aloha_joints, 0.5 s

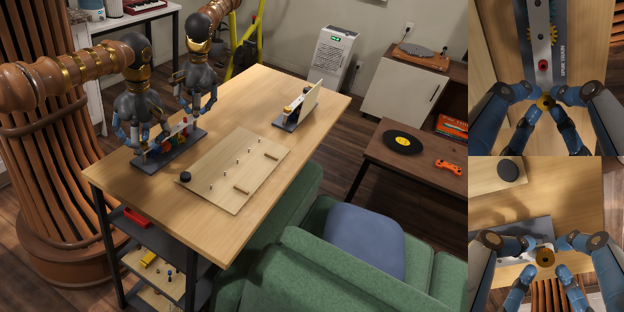R joints 41 88 -95 129 85 -87 -120, 505 -91 98, 0 0 -100, -88 -47 0, 49, tips 0 -34 179, 34 0 179, 0 34 179, -34 0 179. L joints 49 91 -96 128 86 -85 115, 525 160 98, 0 1 -100, -81 -59 0, 24, tips 0 22 179, 22 0 179, 0 -22 179, -22 0 179. Torso joints 327. Camera 1039 -658 703, -30 71 -64, 88 47 11
[0.862, 1.580, -1.682, 2.242, 1.504, -1.483, 2.013, 0.12, 0.000, 0.022, 0.179, 0.022, 0.000, 0.179, 0.000, -0.022, 0.179, -0.022, 0.000, 0.179, 0.712, 1.540, -1.661, 2.249, 1.485, -1.521, -2.091, 0.25, 0.000, -0.034, 0.179, 0.034, 0.000, 0.179, 0.000, 0.034, 0.179, -0.034, 0.000, 0.179, 0.327]

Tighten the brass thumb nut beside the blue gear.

[0.862, 1.579, -1.684, 2.242, 1.503, -1.483, 2.013, 0.05, 0.000, 0.013, 0.174, 0.009, 0.001, 0.173, 0.000, -0.011, 0.174, -0.008, 0.000, 0.173, 0.712, 1.540, -1.660, 2.249, 1.486, -1.521, -2.091, 0.14, 0.000, -0.022, 0.179, 0.023, 0.000, 0.179, 0.000, 0.024, 0.179, -0.024, 0.000, 0.179, 0.327]
